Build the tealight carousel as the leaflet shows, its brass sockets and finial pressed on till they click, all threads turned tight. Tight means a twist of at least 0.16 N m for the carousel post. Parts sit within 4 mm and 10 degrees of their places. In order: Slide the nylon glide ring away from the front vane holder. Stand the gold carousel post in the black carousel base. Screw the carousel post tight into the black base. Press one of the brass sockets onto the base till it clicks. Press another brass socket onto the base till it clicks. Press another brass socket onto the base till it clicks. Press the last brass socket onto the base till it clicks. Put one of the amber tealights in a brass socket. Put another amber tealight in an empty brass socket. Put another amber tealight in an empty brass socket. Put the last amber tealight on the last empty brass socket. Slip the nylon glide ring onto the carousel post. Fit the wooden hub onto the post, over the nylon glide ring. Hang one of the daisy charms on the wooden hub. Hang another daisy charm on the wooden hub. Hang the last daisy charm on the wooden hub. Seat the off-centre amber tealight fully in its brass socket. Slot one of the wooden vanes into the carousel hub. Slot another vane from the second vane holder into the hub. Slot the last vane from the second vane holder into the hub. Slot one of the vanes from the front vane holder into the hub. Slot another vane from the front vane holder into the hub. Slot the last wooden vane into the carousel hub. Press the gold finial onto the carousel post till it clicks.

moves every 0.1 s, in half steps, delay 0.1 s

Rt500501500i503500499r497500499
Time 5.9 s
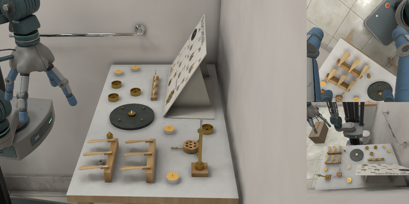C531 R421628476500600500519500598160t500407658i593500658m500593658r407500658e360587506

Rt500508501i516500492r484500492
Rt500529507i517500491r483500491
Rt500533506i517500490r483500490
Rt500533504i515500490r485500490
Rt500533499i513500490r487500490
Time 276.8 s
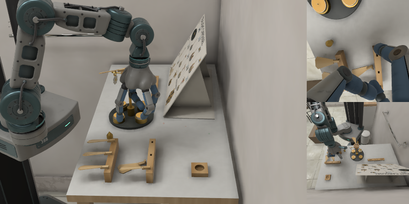C531 R483664511492600496554501416000t500528621i552500663m500543649r444500667e422577497

R503518474502468492500i482500497m500505503r508500499
R501520474502466490500i485500496m500505503r507500498
R503518474502464490500m500505503r506500498
R502518476500464490500m500506503r506500498
R502518476500466490500m500506502r506500498
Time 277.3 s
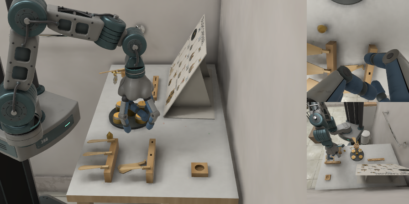C531 R484668505500600497576498435003t500528621i528500658m500551653r458500665e418577495

R502518476498466490500m500506502r506500498
R503518474498466492500m500506502r506500498
R502518476498466492500m500506502r506500497
R500518476498466490500m500506502r505500497
R500518476496466490500m500506502r505500497
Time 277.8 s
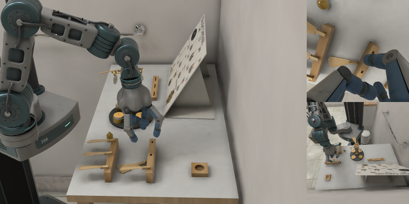C531 R485673499509600498592491462012t500528621i527500658m500559657r466500662e415576492

R502518476496466490500m500506501r505500497
R503520474496466490500m500506501r504500497
R503520474494466490500m500506501r503500498
R503518474494466490500m500506501
R502518476494468492500m500506501
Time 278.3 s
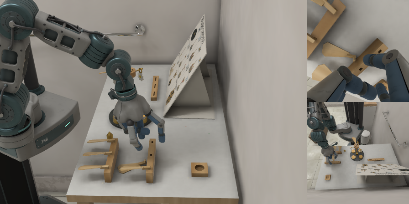C531 R486678492519598498598481493020t500528621i527500658m500568659r473500658e412577490

R500514480494476492500m500506501
R500510486496484494500m500506500
Rm500507500
R500502498m500507500
Rm500506500
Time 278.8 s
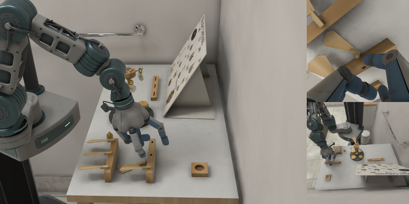C531 R486682488525597499596476513029t500528621i527500658m500577659r473500657e411577488

Rm500507499
Rm500507499
Rm500507499
Rm500506499
Rm500507498
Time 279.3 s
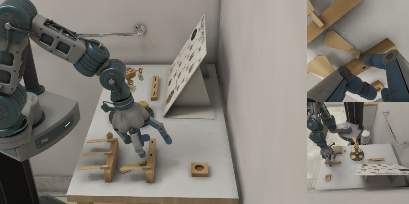C531 R486682488525597499596476513040t500528621i527500658m500588659r473500657e411577488

Rm500507498
Rr502500500
Ri492500500m500503499r508500500
hold
Ri492500500r507500500
